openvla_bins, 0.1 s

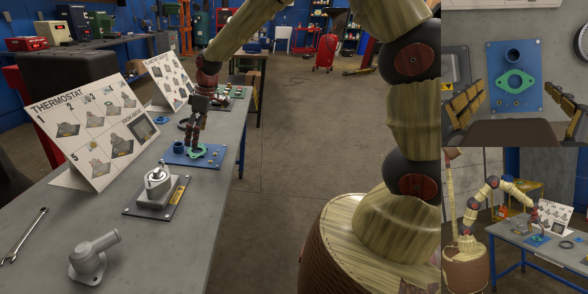R -89 -34 872, -20 83 52, 20 -49 85, 132. Camera 1325, 0 -86 -50

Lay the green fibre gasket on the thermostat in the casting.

128 131 130 128 128 127 255
